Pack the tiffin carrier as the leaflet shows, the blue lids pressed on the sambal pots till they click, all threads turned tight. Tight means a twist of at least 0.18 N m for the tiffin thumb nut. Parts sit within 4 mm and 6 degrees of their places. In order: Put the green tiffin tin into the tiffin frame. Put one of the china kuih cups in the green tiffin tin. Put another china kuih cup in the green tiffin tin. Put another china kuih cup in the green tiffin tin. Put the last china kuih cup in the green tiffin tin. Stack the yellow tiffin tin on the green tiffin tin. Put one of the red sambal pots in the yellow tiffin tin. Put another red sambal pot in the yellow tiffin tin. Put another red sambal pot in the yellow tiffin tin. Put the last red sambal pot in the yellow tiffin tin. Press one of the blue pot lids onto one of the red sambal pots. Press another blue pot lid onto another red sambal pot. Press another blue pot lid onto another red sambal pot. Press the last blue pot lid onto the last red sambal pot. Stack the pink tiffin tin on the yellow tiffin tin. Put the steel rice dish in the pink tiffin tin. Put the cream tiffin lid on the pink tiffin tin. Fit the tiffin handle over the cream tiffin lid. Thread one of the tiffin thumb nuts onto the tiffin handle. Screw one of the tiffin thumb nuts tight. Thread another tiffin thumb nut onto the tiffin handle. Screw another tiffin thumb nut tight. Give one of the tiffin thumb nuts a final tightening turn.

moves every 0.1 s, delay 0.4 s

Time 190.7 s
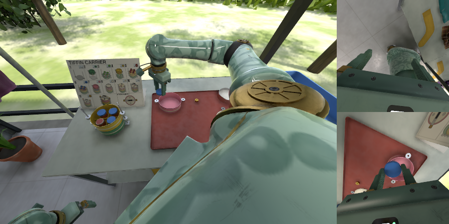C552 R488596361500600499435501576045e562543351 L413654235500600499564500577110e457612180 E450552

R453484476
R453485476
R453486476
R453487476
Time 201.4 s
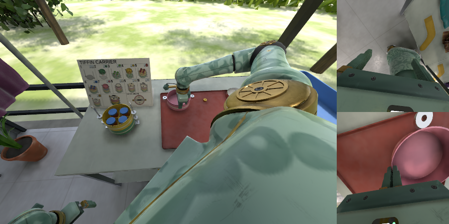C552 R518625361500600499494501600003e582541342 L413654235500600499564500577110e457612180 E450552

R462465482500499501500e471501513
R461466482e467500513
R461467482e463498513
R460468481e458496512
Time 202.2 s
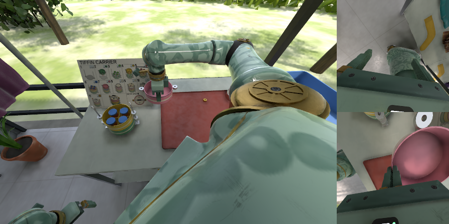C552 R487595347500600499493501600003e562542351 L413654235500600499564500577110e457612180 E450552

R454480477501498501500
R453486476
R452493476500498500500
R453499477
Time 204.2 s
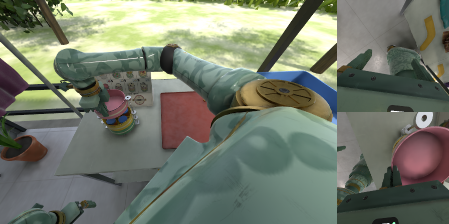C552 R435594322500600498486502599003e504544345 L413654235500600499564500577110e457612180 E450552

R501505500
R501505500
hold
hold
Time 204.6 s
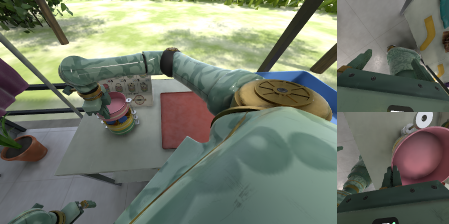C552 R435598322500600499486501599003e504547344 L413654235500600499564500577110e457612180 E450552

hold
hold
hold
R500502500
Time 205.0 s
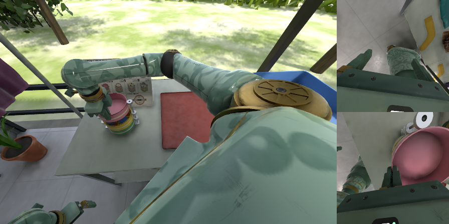C552 R435600322500600499486501599003e505548344 L413654235500600499564500577110e457612180 E450552

R500505500
R500507500
R500508500
hold
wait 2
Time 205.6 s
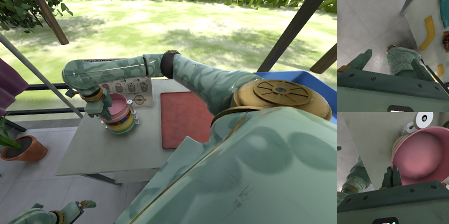C552 R435601322500600499486501599003e504549344 L413654235500600499564500577110e457612180 E450552

R500502500
R500505500
R500507500
R500507500
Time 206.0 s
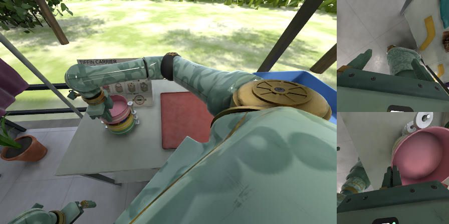C552 R435604322500600499486501599003e505550344 L413654235500600499564500577110e457612180 E450552

R500507499
R500506500
R500504500
hold
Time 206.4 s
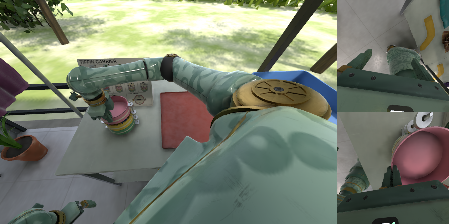C552 R435606322500600499486501599003e504551343 L413654235500600499564500577110e457612180 E450552

hold
R501500500500500500515
hold
hold
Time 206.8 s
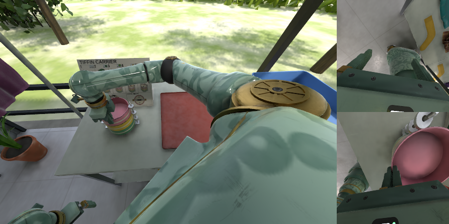C552 R435609322500600499486501599003e504553343 L413654235500600499564500577110e457612180 E450552

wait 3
R500488499
R502476500
R508473503
R517479506
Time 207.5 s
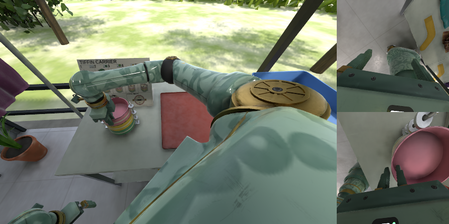C552 R435609322500600499486501599018e505553343 L413654235500600499564500577110e457612180 E450552

R531485511
R543490516
R549494519
R551496519e552500512
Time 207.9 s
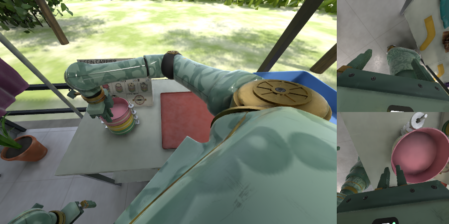C552 R436601323500600499487501599018e506548345 L413654235500600499564500577110e457612180 E450552

R552499520
R552501520
R551502520
R552502521
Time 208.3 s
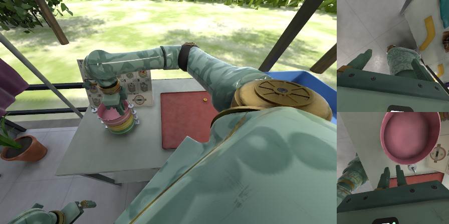C552 R453596329499600499486501599018e522545351 L413654235500600499564500577110e457612180 E450552

R552503522
R552503522500499500540
R551503522500499499540
R550503522500500499540
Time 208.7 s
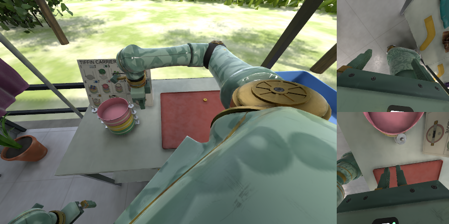C552 R474596337499600499486501599018e545544354 L413654235500600499564500577110e457612180 E450552

R550504522500500499536
R550504523
R551504523
R551504523
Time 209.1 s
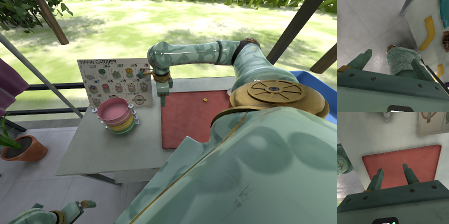C552 R496598347499600499486501599058e569541349 L413654235500600499564500577110e457612180 E450552

R550504523
R550505524
R549505523
R549505523e517493481
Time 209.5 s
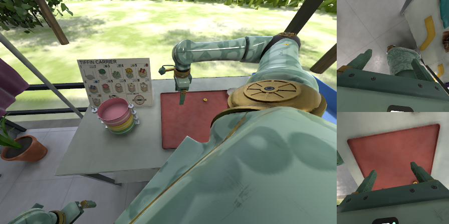C552 R518599357499600499486501599094e588534339 L413654235500600499564500577110e457612180 E450552

R549505523
R550506523
R550506523
R549506523
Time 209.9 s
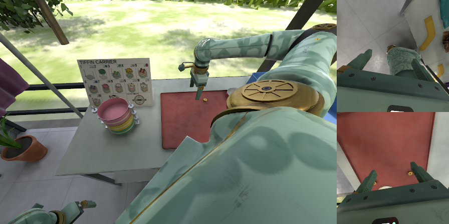C552 R539602367499600498486501599094e598527329 L413654235500600499564500577110e457612180 E450552

R549507523500499499500
R549508523
R548509523e498509504
R547510523
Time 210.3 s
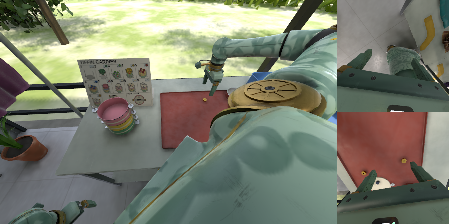C552 R561605377499600498486501599094e602525323 L413654235500600499564500577110e457612180 E450552

R545513521
R540516519
R533522516500500500500
R524528513
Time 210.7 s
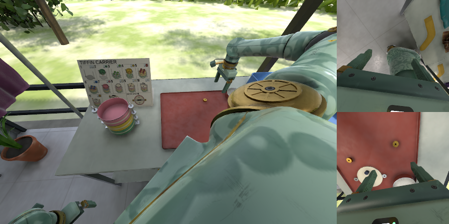C552 R582608387499600498485502599094e603527323 L413654235500600499564500577110e457612180 E450552

R514528508
R506524504
R502513501
R500504500
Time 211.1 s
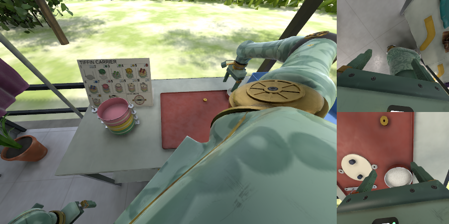C552 R599615395499600498485502599094e598532329 L413654235500600499564500577110e457612180 E450552

hold
R499500500
hold
B496496500
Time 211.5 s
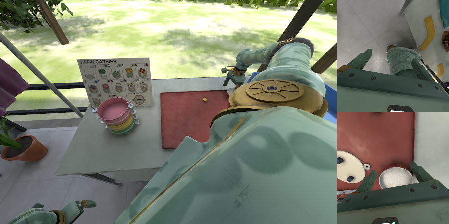C552 R604625397499600498485501599094e592536335 L413654235500600499564500577110e457612180 E450552

B489490500
B482484500
B478480499
B476478499
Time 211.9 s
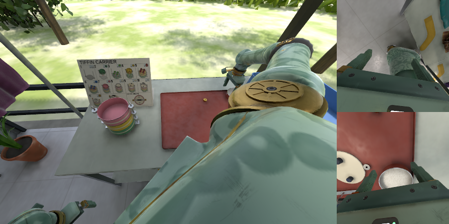C552 R603625398499600498485501599094e592536335 L413654235500600499564500577110e457612180 E450552

B477479500
B481483500
B488489500
B495495500
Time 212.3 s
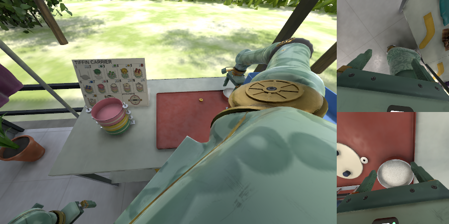C552 R603625398499600498485501599094e592536335 L413654235500600499564500577110e457612180 E450552

hold
hold
hold
hold
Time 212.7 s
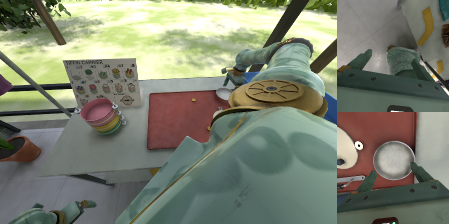C552 R603625398499600498485501599094e591536335 L412654235500600499564501577110e456612180 E450552

R499506500
R498512501
R498515502
R498515502
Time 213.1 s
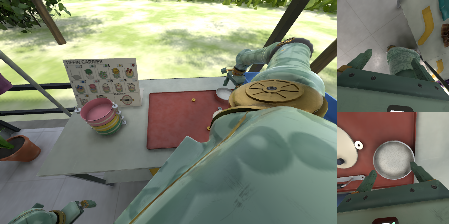C552 R603625398499600498485501599094e592536335 L413654235500600499564500577110e457612180 E450552

R499513500
R500510500
R500508500
R500507500501500500514
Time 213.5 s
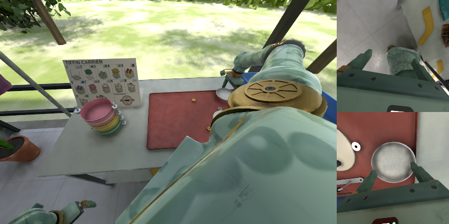C552 R603629398499600498485501599094e589538337 L413654235500600499564500577110e457612180 E450552

R500504500
hold
hold
hold
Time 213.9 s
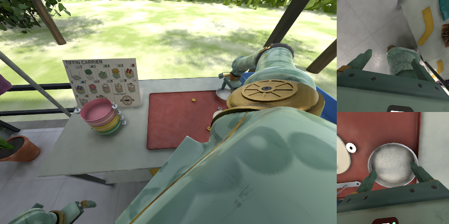C552 R603634398499600498485501599094e586541340 L413654235500600499564500577110e457612180 E450552

hold
R500490500
R499480499
R490477496500500500500
R479480493
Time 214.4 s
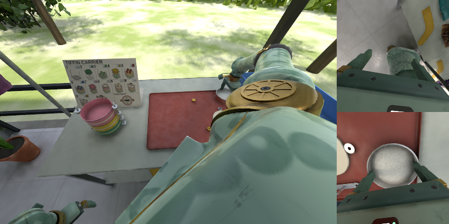C552 R602635398499600499485501599106e586542340 L413654235500600499564500577110e457612180 E450552

R465482491
R455482489
R448483487
R446484485
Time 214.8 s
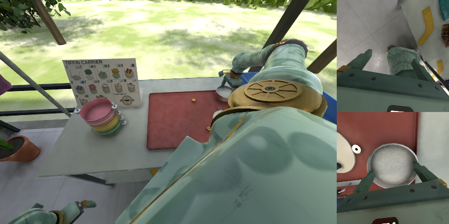C552 R599628397499600499485501599106e590537336 L413654235500600499564500577110e457612180 E450552

R447486485
R446487485
R445488485
R445488485
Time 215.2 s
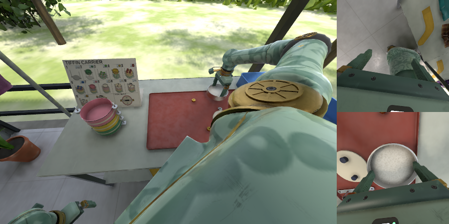C552 R580621392500600499485501599106e596532331 L413654235500600499564500577110e457612180 E450552

R446488485
R446488485
R446488485
R446488485
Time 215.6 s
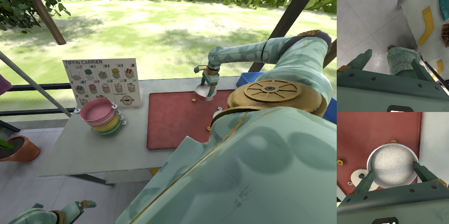C552 R557616386500600499485501599106e596531332 L413654235500600499564500577110e457612180 E450552

R446487484
R447487484
R447487484e471507518
R447486484e467504518
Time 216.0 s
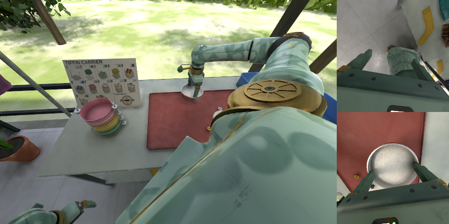C552 R534611380500600499485501599106e590534337 L413654235500600499564500577110e457612180 E450552

R447484484
R448485484500500500500
R448484484
R448483483
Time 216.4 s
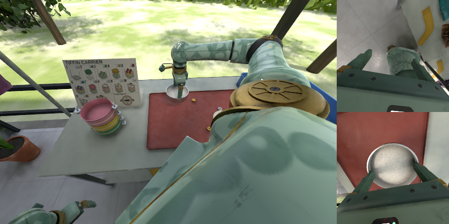C552 R511606373500600498485502599106e579538344 L413654235500600499564500577110e457612180 E450552

R448482483
R449482483
R450481483
R450479482
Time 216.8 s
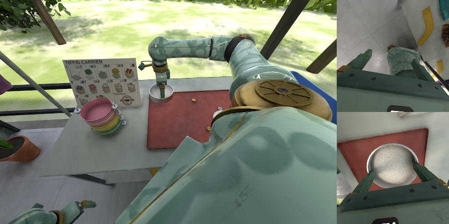C552 R489600366500600499485502599106e562539351 L413654235500600499564500577110e457612180 E450552

R450479482
R451480482
R450481482
R449482481
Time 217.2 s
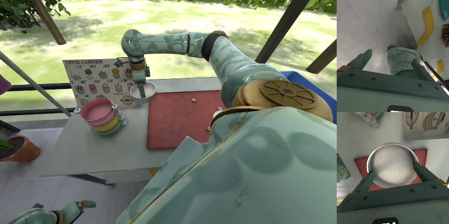C552 R467592359501600498485502599106e542538354 L413654235500600499564500577110e457612180 E450552

R448485481
R449489481
R451498481
R455506482
